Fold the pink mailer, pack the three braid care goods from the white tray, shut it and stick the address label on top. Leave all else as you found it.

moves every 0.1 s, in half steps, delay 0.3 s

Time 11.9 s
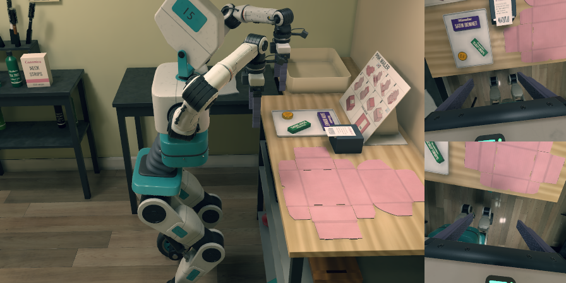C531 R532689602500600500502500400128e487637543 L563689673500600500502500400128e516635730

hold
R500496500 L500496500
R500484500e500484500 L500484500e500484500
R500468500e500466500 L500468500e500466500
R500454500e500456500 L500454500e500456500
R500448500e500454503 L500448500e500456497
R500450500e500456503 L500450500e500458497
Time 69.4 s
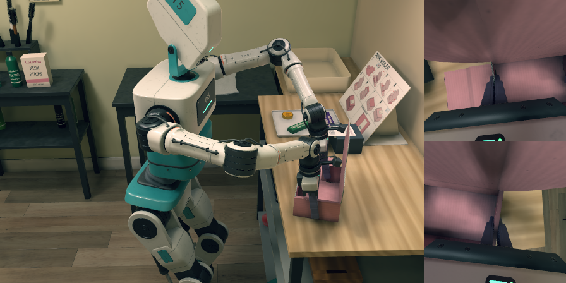C531 R580752542517598495474500403009e515665499 L601749594526596494475500403002e561651660

L503518500
hold
hold
L504504498500500500500
hold
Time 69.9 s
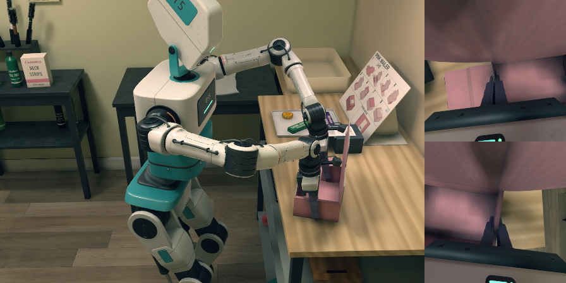C531 R580752542517598495474500403009e515665498 L601749594526596494475500403002e561651660

hold
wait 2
L503502500
hold
hold
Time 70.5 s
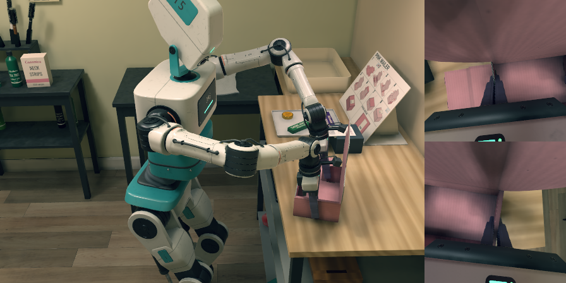C531 R580752542517598495474500403009e515664498 L602749594525597494475500403002e561651660

hold
L501502499500500500522
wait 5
L503498500500500503500
L501476501500500508500
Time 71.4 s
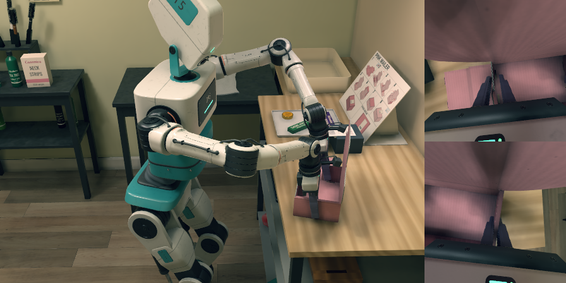C531 R580752542517598495474500403009e515664498 L602749594526596494475500403024e561651660

L502450504502500513500
L503424508503500514500
L505418521503500514500
L508444556502496510500
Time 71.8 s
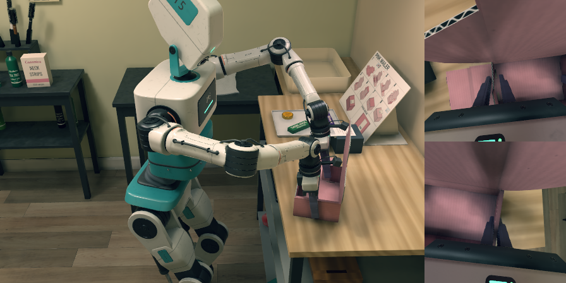C531 R580752542517598495474500403009e515664498 L602743594521598494475499403024e560649662

L509478590499492504500
L510496604496492502500e480492593
L511500606496492502500e474496590
L511502606497490500500e472504586
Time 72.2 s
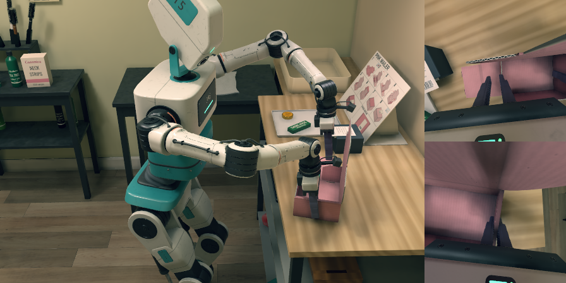C531 R580752542517598495474500403009e515664498 L603731606514599495478498403024e558645672

L511510603499490501500e471512579
L512532593499494501500e476534570
L515556581499496501500e483546557
L515566563e492544536
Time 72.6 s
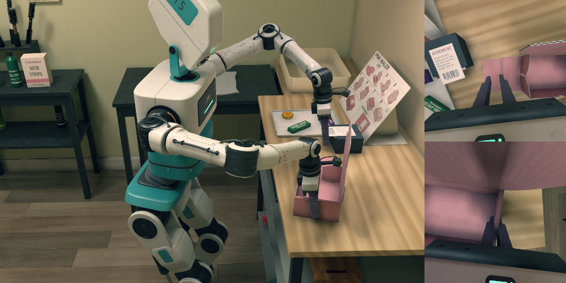C531 R580752542517598495474500403009e515664498 L604731629515599493484495401024e551646692

L513560542e497532519
L506538520e500516506
hold
L503502500
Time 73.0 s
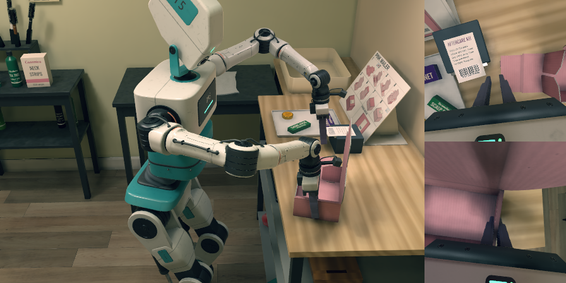C531 R580752542517598495474500403009e515664498 L607743643514599492486494401024e549655701

hold
L503506500
R499518501509500502500 L503522497
R499516501513500501500 L503540497
R499516501513498501500 L501548496
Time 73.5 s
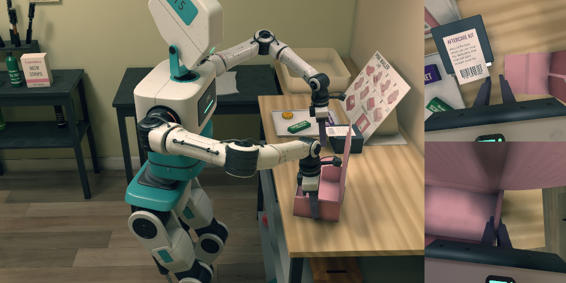C531 R580752542517598495474500403009e515664498 L607745644514599492486494401024e549655701

R499518501509498502500 L500542494
L496524483
L495504473
L496480475
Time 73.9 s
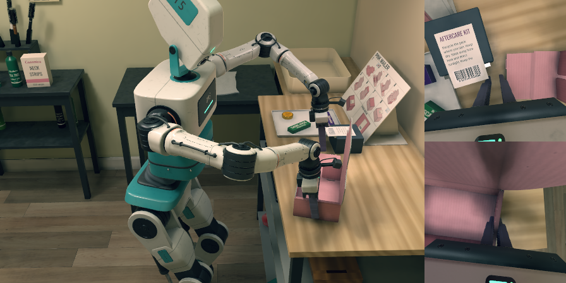C531 R580752542519598501474506404009e513665495 L607753643514599492486494401024e551659699

R499518501500498506500 L496460478493502502500
R499518501497498506500 L494440465486504503500
R499518504497498506500 L492432452479506505505e489482512
R497518503499498504500 L489430435476508505500e492482506
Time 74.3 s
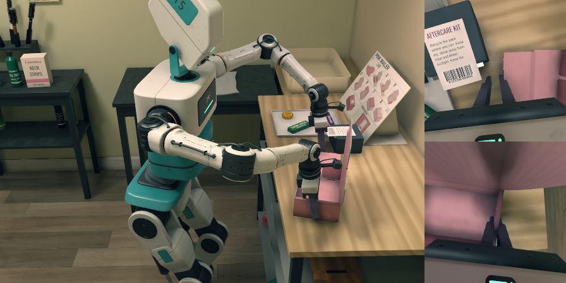C531 R580752542518598501474505404009e513665496 L606751640514599493486495401022e551657699

R497518503499498504500 L484434423473510505515e497488500
L483450421473510505500
L484470426473508505528
L484492428473506505500
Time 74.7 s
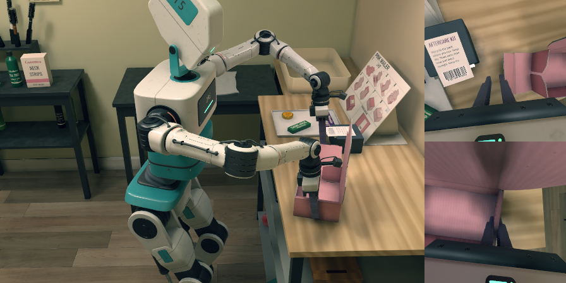C531 R581752542517598496474500403009e515665498 L604737629510597477482479404024e549654700

L486508430473506505516
L486522435473504505500
L486530441476500505500
L488522448482498505500
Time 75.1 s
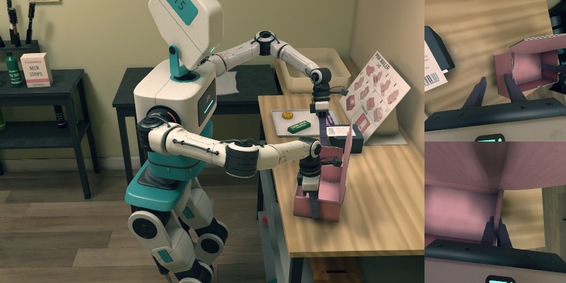C531 R581752542517598495474500403009e515665498 L600731613505591458477460411062e551658699

L490508455487500505500
L491496462e510492480
L491490465501500499500e510480477
L493490466507500498500
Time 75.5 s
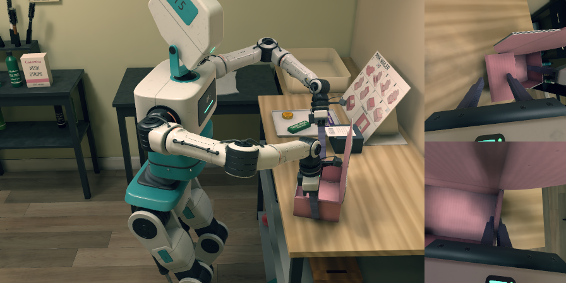C531 R581752542517598495474500403009e515665498 L597736601501583444479446419068e552663697

L493498469510500498496
L496508478518500495500
L498518485525500493489
L500522492531500493500
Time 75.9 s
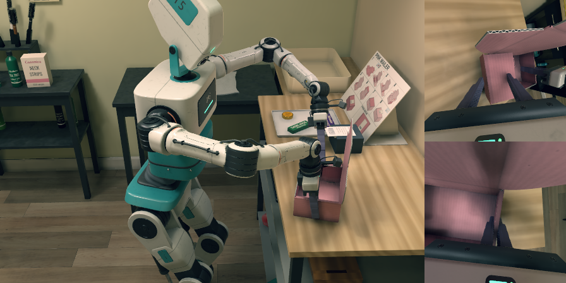C531 R581752542517598495474500403009e515665498 L595733594502584446478447418068e555659691

L501524499535500491494
L501528501535500491500
L501534499535500491494
L501536501534500490500
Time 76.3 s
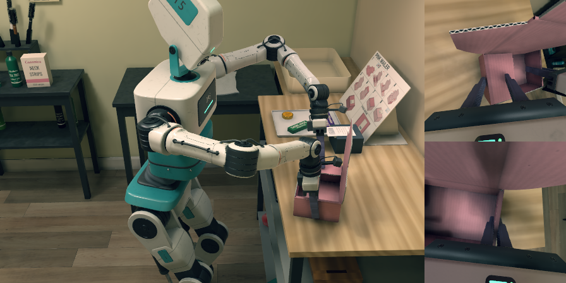C531 R581752542517598495474500403009e515665498 L594737591506593464476466409053e558652678

L501540501529502492494
L502540504521502495500e502500450
L500540503510500498492e503508470
L503532506504500498500e502510489
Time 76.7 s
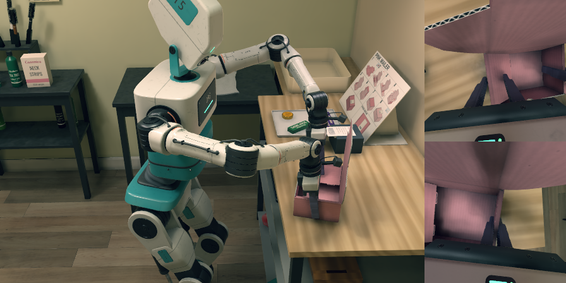C531 R581752542517598495474500403009e515665499 L594742592514598489474492404043e560649663

L502528504500500500490e503510497
L503520508500500500490
L502516507499500501483
L503516511
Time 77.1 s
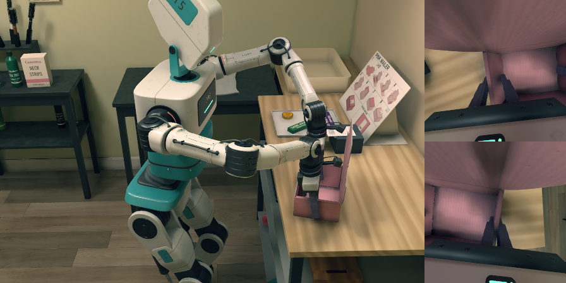C531 R581752542517598495474500403009e515665498 L595748593516599496474501403028e560650659

L505516513501500501490
L503514511504500501490
L503514511507500501490
L503516508506500500490
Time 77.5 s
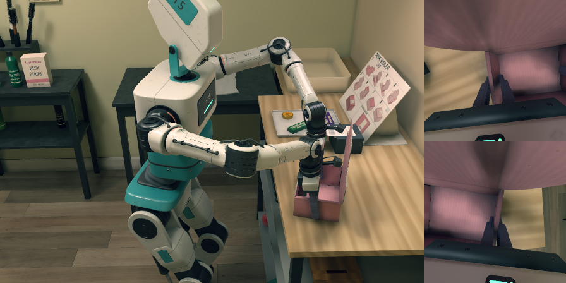C531 R581752542517598495474500403009e515665498 L595748594515599493474497403023e560650662

L503520508506500500500
L503532508
L503544508
L502556510
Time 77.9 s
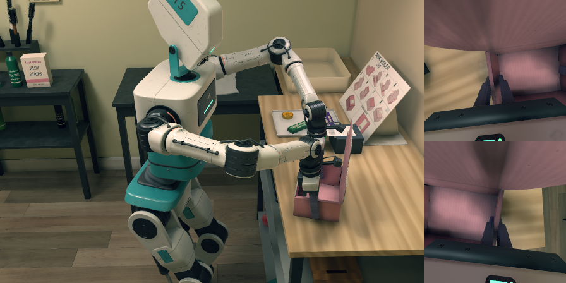C531 R581752542517598495474500403009e515665498 L595748594515599493474498403021e560650662

L503568511
L503568511
L502556510504500501490
L500532508501502501490
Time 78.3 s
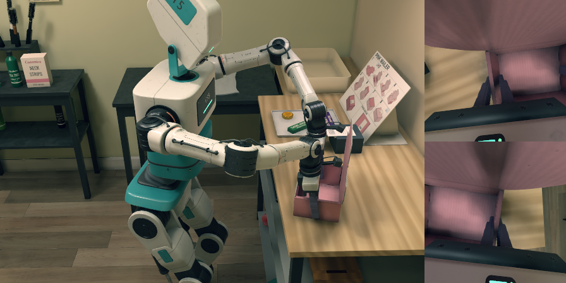C531 R581752542517598496474500403009e515665499 L595749594516599494474498403023e561651661

L499512504501500501492
L499508504501500501492
L499508504501500501492
hold
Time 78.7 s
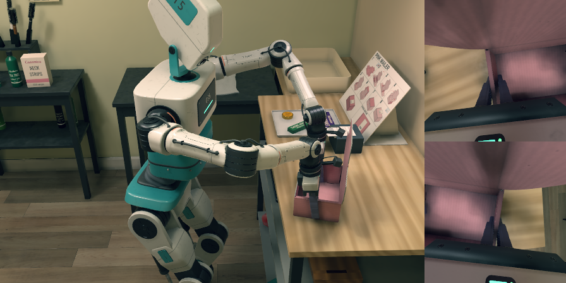C531 R580752542517598495474500403009e515665498 L595753595516599495474499403016e561653661

L497508497501500501495
L497508497499500501495
hold
hold
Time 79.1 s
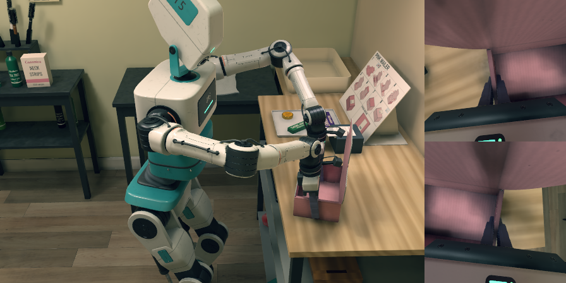C531 R581752542517598495474500403009e515665498 L596753596516599496474500403009e561653660

L500504497500500503510
L500498497500500503506
L500482497
L500466497
L500468494
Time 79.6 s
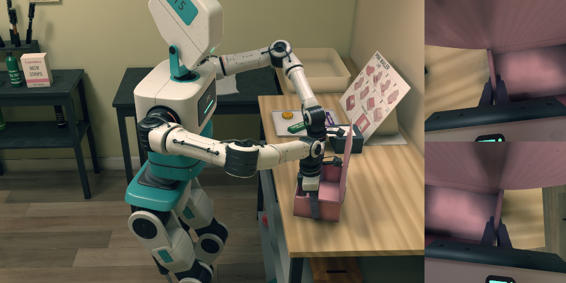C531 R581752542517598495474500403009e515665498 L596753596516599496474501403009e561653660

R496516499499500504500 L500488500497500503485
hold
L500500494
hold
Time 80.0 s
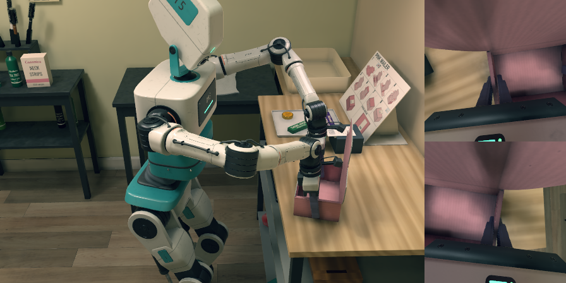C531 R581752543517599496474501403009e515665498 L596748596516599497474501403009e560650661

L500502494
L500504494
L500512494
L500524494
L500534494
L500548494
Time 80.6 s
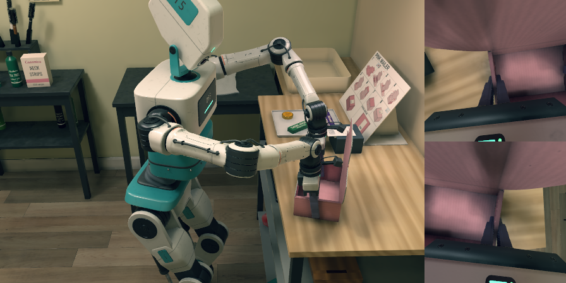C531 R581752543517599496474500403009e515665499 L596749596516599497474501403009e561651661

L500554494e504520487
L500552494
L498540496
L496528496
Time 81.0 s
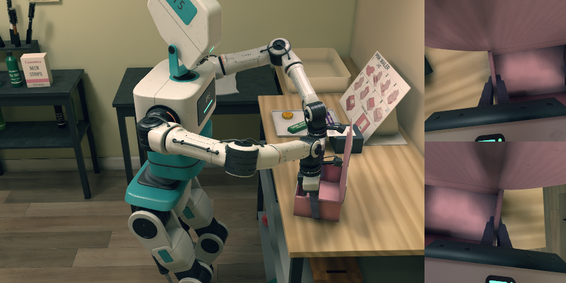C531 R581752543517599496474500403009e515665499 L596750596516599497474501403009e561651660

L497522494
hold
L497522494
hold
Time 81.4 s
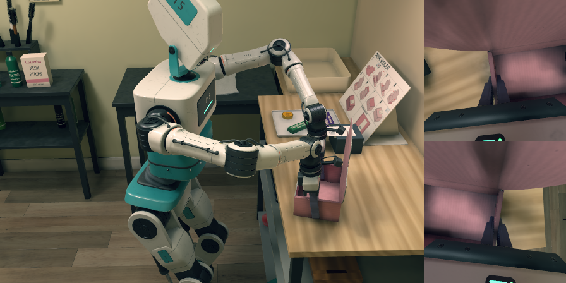C531 R581752543516599496474500403009e515665499 L596751596517599496474501403009e561651661

hold
R503504500500500500500 L503504500500500500500
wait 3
R500500500 L500500500
hold
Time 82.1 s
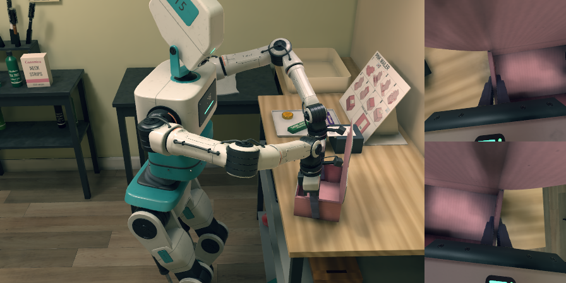C531 R581752543516599495474500403009e515665499 L596751596517599496474501403009e561651661

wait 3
R500504500500500500517 L499506499500500500517
R496512499501500501500 L497516497500500503500
R494516500 L494520497
R499512499500498503500 L494520497500500503500
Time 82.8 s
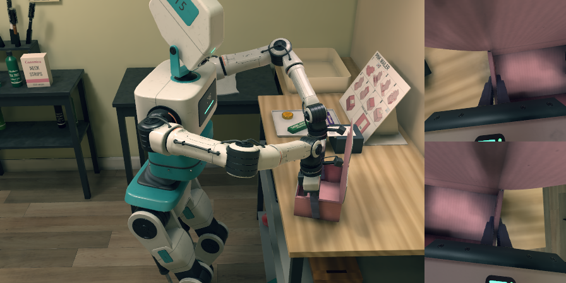C531 R581752543516599496474500403009e515665499 L596751596517599496474501403009e561651661

hold
hold
hold
hold
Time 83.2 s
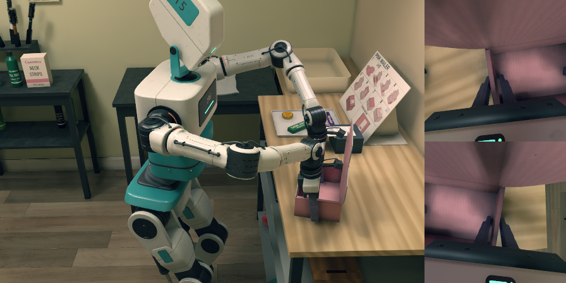C531 R580754543515599496475500403026e515666499 L596754595515599496474500403026e561653660

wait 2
R500482500 L500482500
R500452500 L500450500
R500424500 L500420500
R499406499 L500404503500498500500
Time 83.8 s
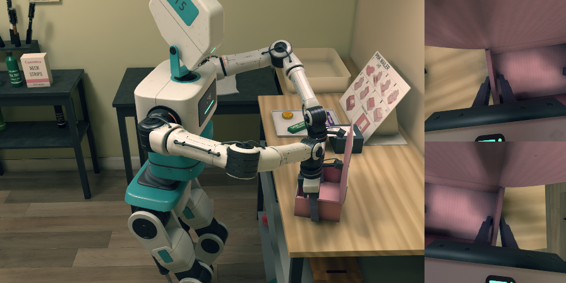C531 R580753543515599496475500403026e515665499 L596752595515599496474500403026e561652661

R497412494501508501474 L505412521500490503540
R494436489507520504500 L513436550500476503540e485468537
R494460483510528507500 L520462570500468503540e483474545
R493476478512532508500 L520478578502464504540
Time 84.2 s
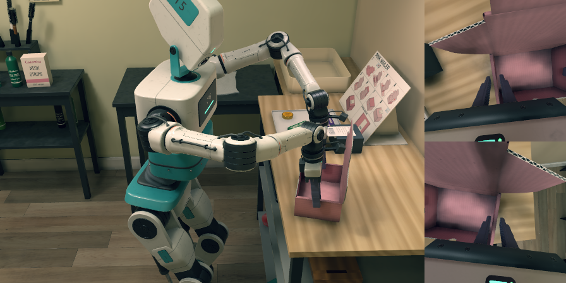C531 R580734542515599496473501404026e513657497 L596733597515599496477500403026e558643665

R491484478512532508500 L522488580502462504540
R491486478513534507500 L522494580500462503540
R492484479513534507500 L520496578499464504540e491516554
R492482479512532508500 L520496578499464504537e491518551
